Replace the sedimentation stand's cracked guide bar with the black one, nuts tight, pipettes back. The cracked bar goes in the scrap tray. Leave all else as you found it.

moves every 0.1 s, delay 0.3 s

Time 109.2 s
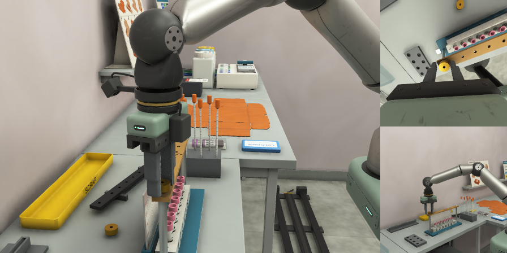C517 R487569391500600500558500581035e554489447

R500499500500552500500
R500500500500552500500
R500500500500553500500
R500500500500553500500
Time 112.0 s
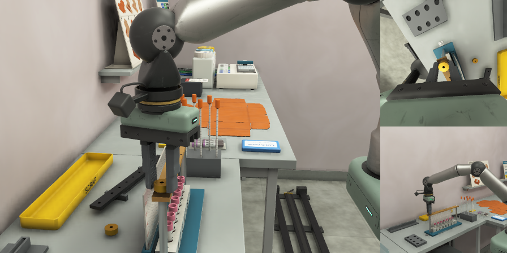C517 R487569390500600500408500540026e568487422

R499500501500451501500
R499500501500447500500
R499500501500447500500
R499500501500447500500
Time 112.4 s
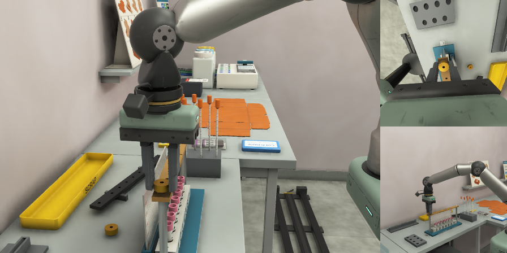C517 R487568390500600500400500498026e567486424

R498500501500447500500
R498500501500447500500
R498501500500446500500
R498501500500446500500
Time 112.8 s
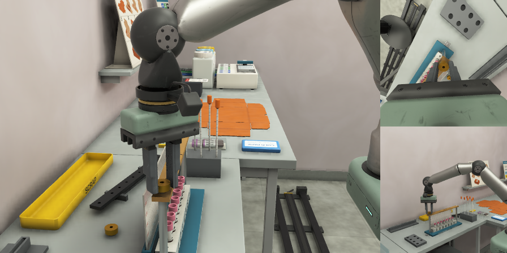C517 R487568391500600500432500427026e565486429

R498501500500447500500
R498501500500447500500
R498501499500446500500
R498501499499446500500
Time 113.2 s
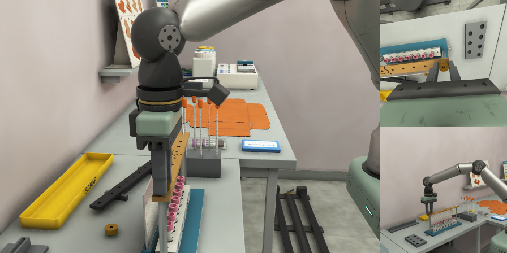C517 R487568391500600500506500400026e563485434

R498501499499447500500
R498501499499447500500
R498501498499446500500
R498501498499446500500
